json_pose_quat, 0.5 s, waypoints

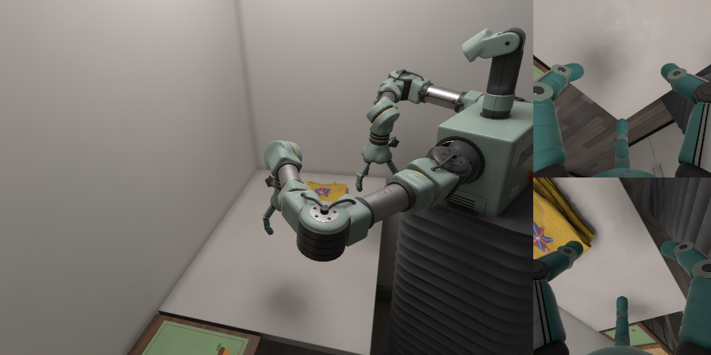R 328 74 230, 10 2 -99, -82 57 -8, 103, tips 0 -60 147, 52 30 146, -52 30 147. L 348 433 230, 4 -7 -100, 35 -93 8, 103, tips 0 60 147, 51 -30 147, -51 -30 146. Base. Camera -292 1004 871, 69 -54 -48, -66 -75 -10
{"right": {"position": [0.328, 0.074, 0.230], "rotation": [0.049, -0.466, 0.883, -0.017], "gripper": 0.103, "thumb": [0.000, -0.060, 0.147], "index": [0.052, 0.030, 0.146], "middle": [-0.052, 0.030, 0.147]}, "left": {"position": [0.348, 0.433, 0.230], "rotation": [0.040, 0.983, 0.177, 0.014], "gripper": 0.103, "thumb": [0.000, 0.060, 0.147], "index": [0.051, -0.030, 0.147], "middle": [-0.051, -0.030, 0.146]}, "base": [0.000, 0.000, 0.000]}

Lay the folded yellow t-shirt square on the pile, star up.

{"done": true}
